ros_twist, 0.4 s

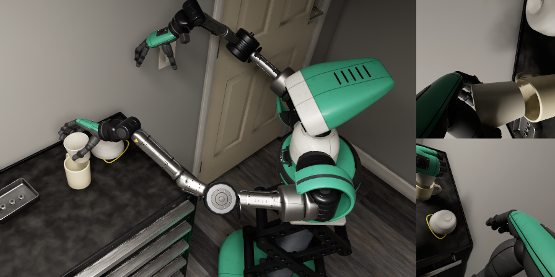R 568 -177 325, 0 0 -100, 100 0 0, 96, tips 15 -12 123, 21 106 124, 4 106 125, -13 107 122, -28 104 102. L 795 80 171, 67 37 -64, -52 85 -5, 60, tips 15 -10 124, 21 -85 125, 4 -85 125, -12 -80 122, -28 -82 109. Camera 459 1006 1226, -6 -70 -72, -99 -3 11

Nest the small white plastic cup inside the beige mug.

right_twist: {linear: {x: 0.000, y: 0.000, z: 0.000}, angular: {x: 0.00, y: 0.00, z: 0.00}}
right_gripper: {position: 0.096}
right_thumb: {thumb_x: 0.000, thumb_y: 0.000, thumb_z: 0.000}
right_index: {index_x: 0.000, index_y: 0.000, index_z: 0.000}
right_middle: {middle_x: 0.000, middle_y: 0.000, middle_z: 0.000}
right_ring: {ring_x: 0.000, ring_y: 0.000, ring_z: 0.000}
right_little: {little_x: 0.000, little_y: 0.000, little_z: 0.000}
left_twist: {linear: {x: 0.017, y: 0.011, z: -0.025}, angular: {x: 0.08, y: -0.19, z: 0.00}}
left_gripper: {position: 0.059}
left_thumb: {thumb_x: 0.000, thumb_y: 0.000, thumb_z: 0.000}
left_index: {index_x: 0.000, index_y: 0.000, index_z: 0.000}
left_middle: {middle_x: 0.000, middle_y: 0.000, middle_z: 0.000}
left_ring: {ring_x: 0.000, ring_y: 0.000, ring_z: 0.000}
left_little: {little_x: 0.000, little_y: 0.000, little_z: 0.000}
